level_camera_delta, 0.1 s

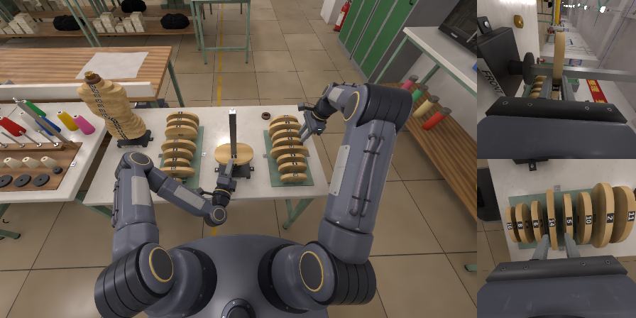R 280 632 549, -26 97 -1, -3 0 100, 31. L -32 664 422, 22 0 97, 0 -100 0, 17. Base. Camera 789, 0 83 56, 100 0 0

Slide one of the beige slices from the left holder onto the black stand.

R500500500 L499540500500500500484 B500500500
